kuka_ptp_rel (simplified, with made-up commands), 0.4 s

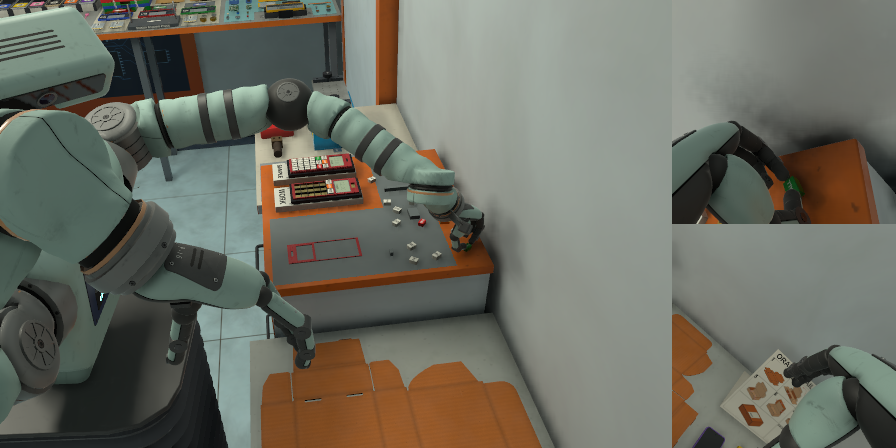R joints 27 116 28 102 149 -115 67, 364 -376 1307, 0 0 -100, 100 0 0, 81, tips 13 -10 103, 18 89 104, 3 90 105. L joints 101 35 -109 57 -124 71 -105, 694 201 925, 3 -4 -100, -76 -65 0, 5, tips 15 -25 90, 15 -49 92, 6 -37 61. Torso joints 241. Base. Camera 447 -695 1666, 0 80 -60, 100 -2 -4

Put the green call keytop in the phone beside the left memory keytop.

R: PTP_REL {A1 0.07, A2 -0.06, A3 0.01, A4 0.03, A5 0.02, A6 -0.11, A7 0.08}
L: PTP_REL {A1 4.65, A2 2.74, A3 -3.22, A4 6.28, A5 -0.63, A6 11.60, A7 9.91}
L: GRIP(0.0)
L: SET_thumb({thumb_x -0.1, thumb_y -1.6, thumb_z -0.4})
L: SET_index({index_x 0.0, index_y 1.5, index_z -0.5})
L: SET_middle({middle_x 0.0, middle_y -0.1, middle_z -1.9})
